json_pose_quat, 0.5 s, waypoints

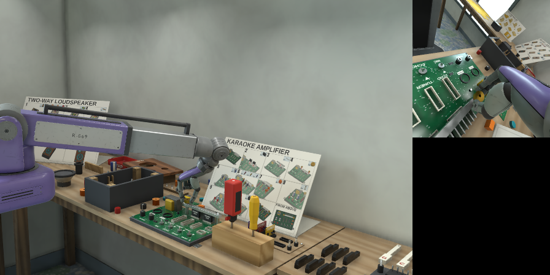R 613 -186 75, 0 0 -100, -34 94 0, 18, tips 15 31 121, 24 63 123, 6 64 123, -8 31 75, -17 31 67. Base. Camera -518 -1331 646, 72 67 -21, 69 -73 3
{"arm": {"position": [0.613, -0.186, 0.075], "rotation": [0.003, 0.175, -0.985, 0.000], "gripper": 0.018, "thumb": [0.015, 0.031, 0.121], "index": [0.024, 0.063, 0.123], "middle": [0.006, 0.064, 0.123], "ring": [-0.008, 0.031, 0.075], "little": [-0.017, 0.031, 0.067]}, "base": [0.000, 0.000, 0.000]}

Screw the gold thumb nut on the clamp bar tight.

{"arm": {"position": [0.613, -0.185, 0.075], "rotation": [0.000, -0.311, -0.950, -0.001], "gripper": 0.003, "thumb": [0.017, 0.043, 0.117], "index": [0.023, 0.056, 0.121], "middle": [0.006, 0.057, 0.120], "ring": [-0.008, 0.029, 0.068], "little": [-0.016, 0.030, 0.060]}}
